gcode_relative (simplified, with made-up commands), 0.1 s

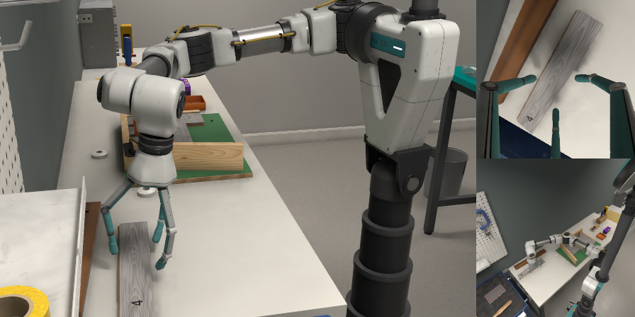R 606 67 41, 15 -3 -99, -97 18 -15, 90, tips 0 -51 199, 44 26 199, -44 26 199. Base. Camera 783 961 614, -35 -85 -40, -93 37 1

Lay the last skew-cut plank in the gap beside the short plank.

G91 G1 X0.7 Y-0.1 Z-4.0 A0.3 B0.0 C0.0 S90.0
